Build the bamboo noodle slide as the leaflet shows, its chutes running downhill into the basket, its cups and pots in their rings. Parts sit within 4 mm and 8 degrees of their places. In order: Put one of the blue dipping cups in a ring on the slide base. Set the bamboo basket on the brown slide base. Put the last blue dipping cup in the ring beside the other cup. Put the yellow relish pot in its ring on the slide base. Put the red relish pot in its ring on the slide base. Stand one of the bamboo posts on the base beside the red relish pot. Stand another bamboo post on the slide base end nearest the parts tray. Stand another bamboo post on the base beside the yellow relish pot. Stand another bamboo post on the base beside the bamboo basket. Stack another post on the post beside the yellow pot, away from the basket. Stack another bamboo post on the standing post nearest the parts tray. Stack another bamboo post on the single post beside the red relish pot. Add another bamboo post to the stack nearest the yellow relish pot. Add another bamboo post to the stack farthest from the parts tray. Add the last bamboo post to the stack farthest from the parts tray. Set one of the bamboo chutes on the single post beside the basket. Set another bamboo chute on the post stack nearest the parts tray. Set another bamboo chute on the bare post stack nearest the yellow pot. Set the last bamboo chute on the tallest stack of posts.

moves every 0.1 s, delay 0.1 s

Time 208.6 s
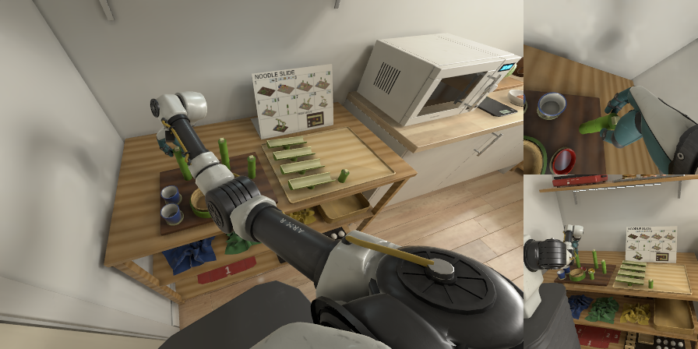C549 R426623379501600506403500523032t514521624i523566625m506570625r490543556l478542551e487589305 E471547

Ri500507500r500498507l500499503
Rm501501500l501498504
Rt501500500r500500503
Rr500500502l501499503
hold
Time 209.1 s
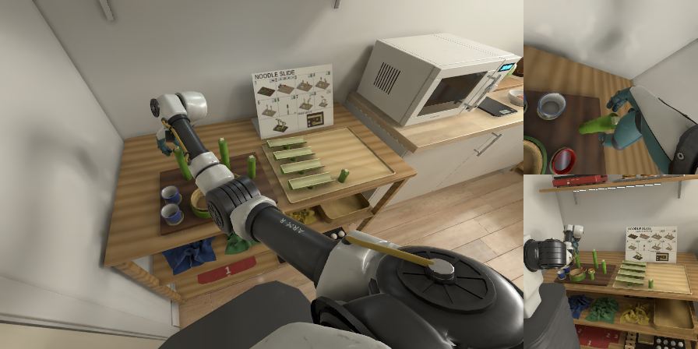C549 R426623379501600506403499523050t515514624i523579626m507580625r490541564l479539558e487589305 E471547

R499495498
R499489498r500499501l500500501
R501481499
R504472499
R514470499
R532479499
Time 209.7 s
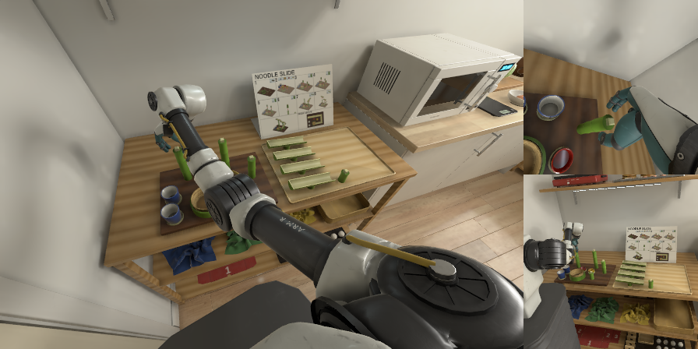C549 R426618379501600506403499523050t515514624i523579626m507580625r490540566l479539559e486588305 E471547

R549492500499500500500
R557502500
R557506500499499500500
R557509500
R556510500499499499500
